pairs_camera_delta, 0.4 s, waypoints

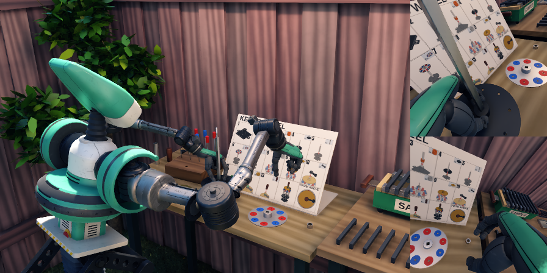R 262 115 1478, -4 87 49, 89 -20 42, 41, tips 15 19 124, 23 75 126, 6 75 125, -10 40 66, -22 40 59. L 54 167 1772, 20 98 0, -93 19 -32, 24, tips 14 -27 124, 23 -66 126, 5 -66 126, -10 -43 56, -22 -42 51. Base. Camera 888, -5 -93 -36

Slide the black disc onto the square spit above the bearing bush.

R: position x=+0 y=+0 z=+0 grip=-1 thumb thumb_x=+0 thumb_y=+0 thumb_z=+0 index index_x=+0 index_y=+0 index_z=+0 middle middle_x=+0 middle_y=-1 middle_z=+0 ring ring_x=+0 ring_y=+0 ring_z=-1 little little_x=+0 little_y=+0 little_z=+0 | L: position x=+0 y=-1 z=+0 grip=-13 thumb thumb_x=-1 thumb_y=+0 thumb_z=+0 index index_x=+0 index_y=-1 index_z=+0 middle middle_x=+0 middle_y=+0 middle_z=+1 ring ring_x=+0 ring_y=+0 ring_z=+0 little little_x=+1 little_y=+1 little_z=+0 | base forward=+0 left=+0 turn_left=+0.0
